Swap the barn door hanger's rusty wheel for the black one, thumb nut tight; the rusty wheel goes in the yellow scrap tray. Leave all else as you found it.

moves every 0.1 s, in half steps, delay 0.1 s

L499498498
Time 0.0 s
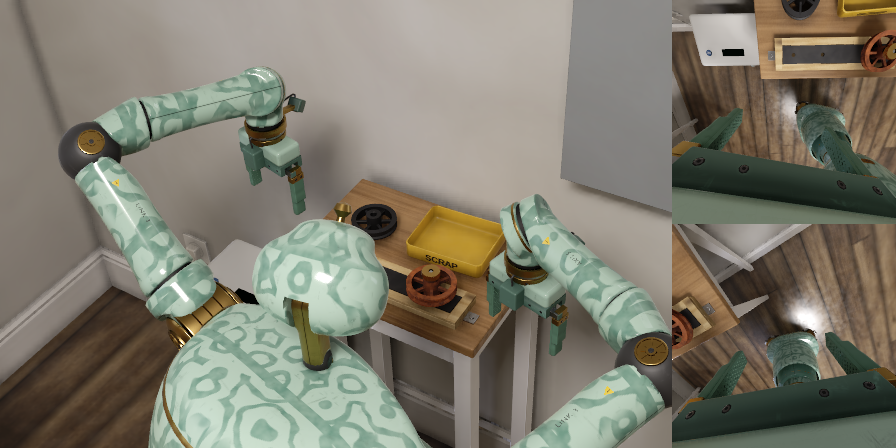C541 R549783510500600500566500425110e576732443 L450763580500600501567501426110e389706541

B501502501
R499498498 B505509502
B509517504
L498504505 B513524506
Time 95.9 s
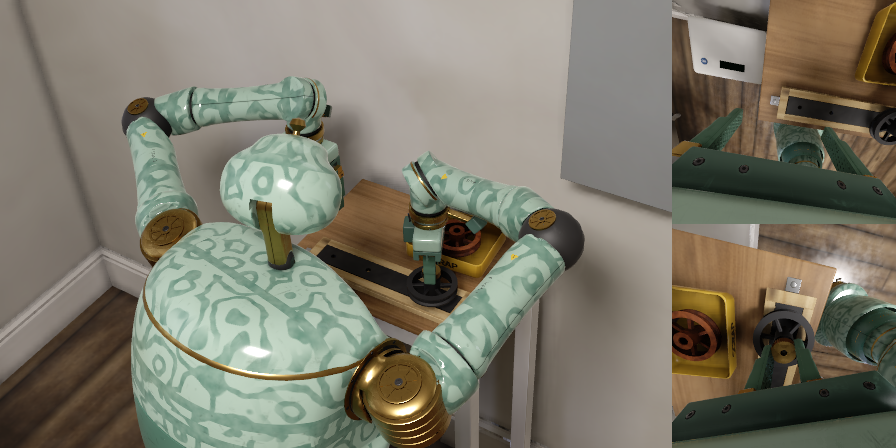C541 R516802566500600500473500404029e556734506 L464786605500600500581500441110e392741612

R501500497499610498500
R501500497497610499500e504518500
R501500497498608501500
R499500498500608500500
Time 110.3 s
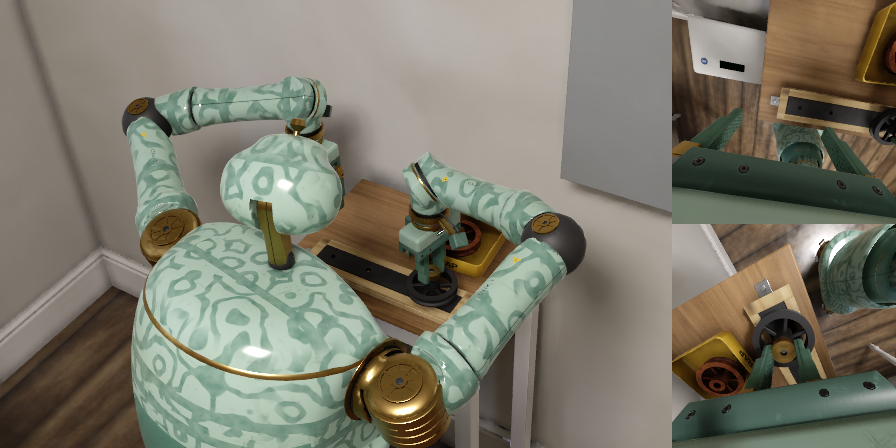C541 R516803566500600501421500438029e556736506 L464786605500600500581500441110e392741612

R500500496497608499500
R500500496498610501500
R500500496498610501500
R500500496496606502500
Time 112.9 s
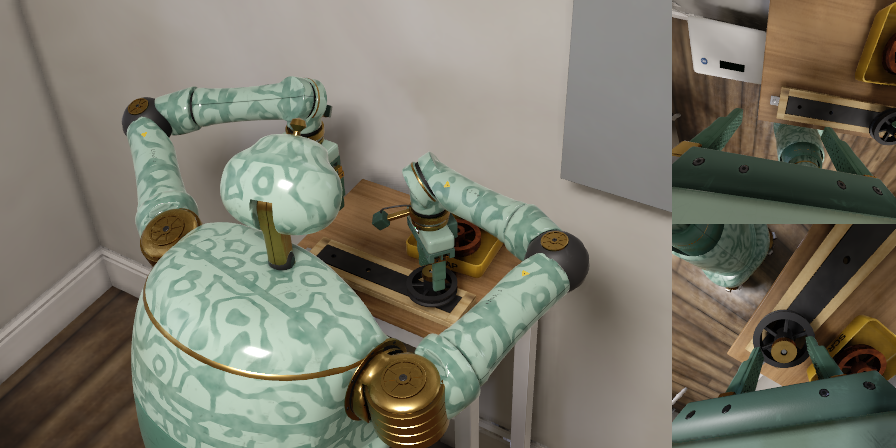C541 R516803566500600500472500596060e558744506 L464786605500600500581500441110e392741612

R502438490
R508426479500500500510
R517436452
R526456428498500501510
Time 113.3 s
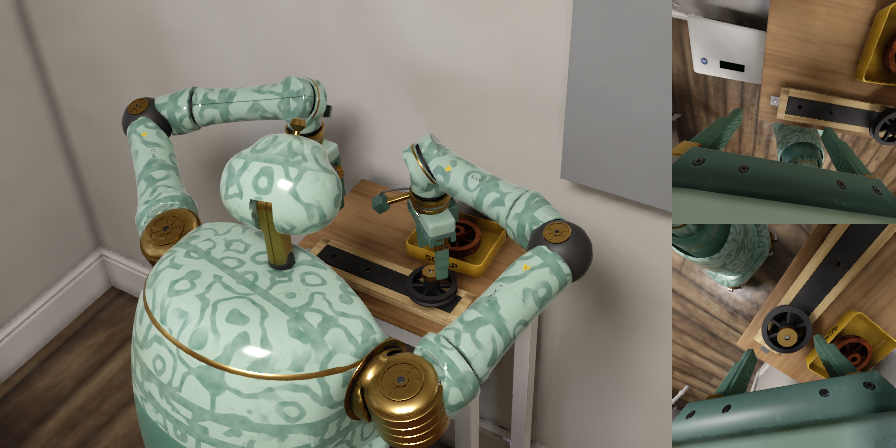C541 R517790563500600501472499596080e559737504 L464786605500600500581500441110e392741612

R531466417
R529474417498500501510
R524478429
R518484445497500499510
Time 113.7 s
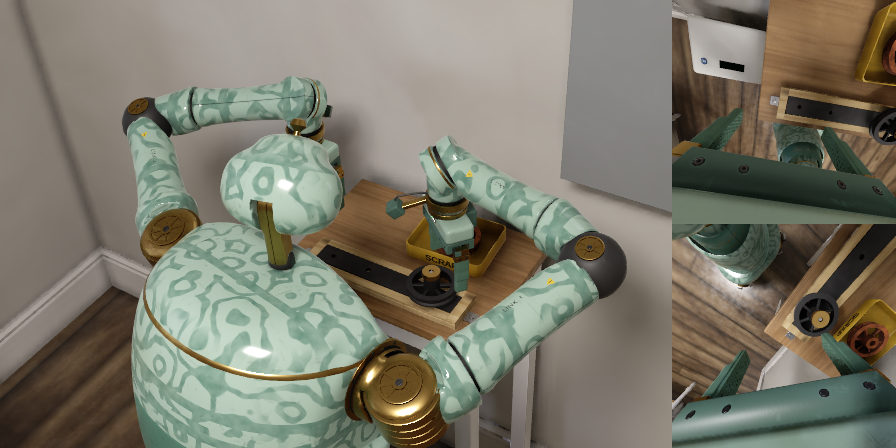C541 R523782547500600501472499596100e568732489 L464786605500600500581500441110e392741612

R512490461
R508494474
R505496487
hold
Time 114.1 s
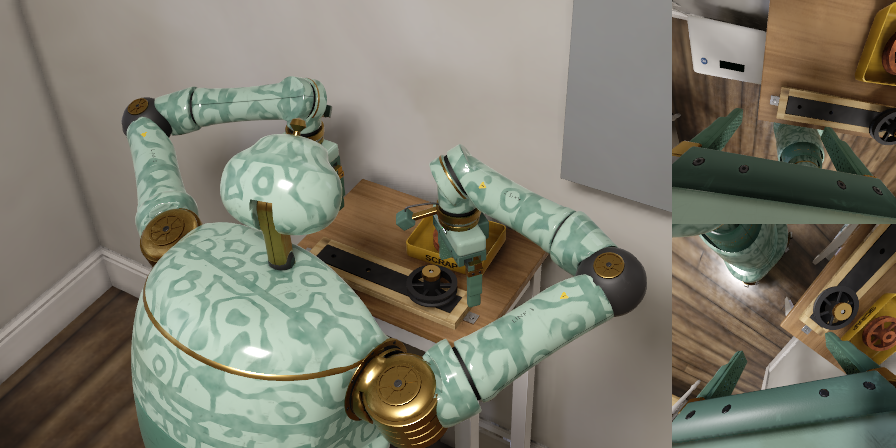C541 R526780538500600500472500596110e571731481 L464786605500600500581500441110e392741612

hold
hold
hold
hold
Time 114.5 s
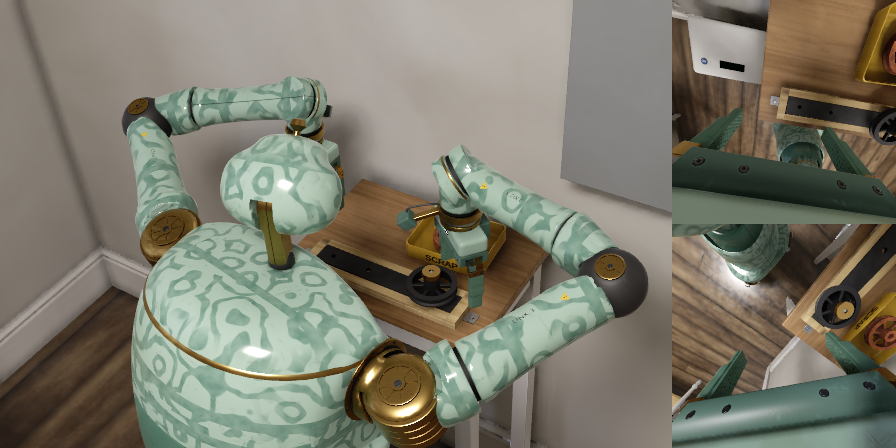C541 R527779537500600500472500596110e571731480 L464786605500600500581500441110e392741612

hold
hold
hold
hold
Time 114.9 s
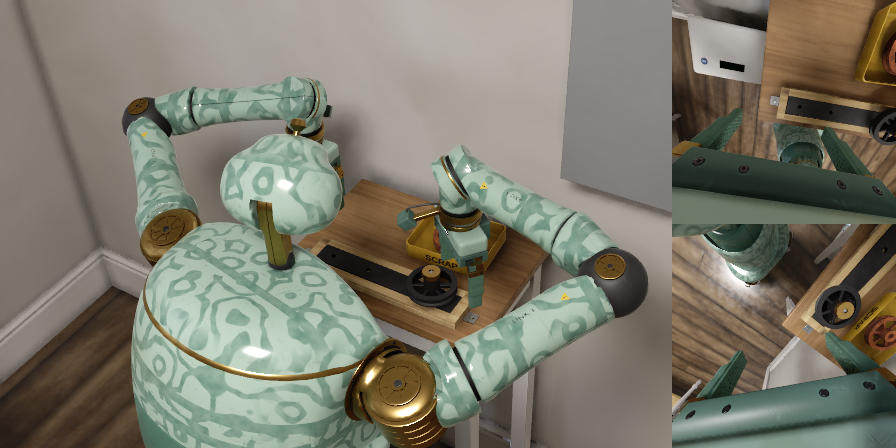C541 R527779537500600500472500596110e571731480 L464786605500600500581500441110e392741612

done
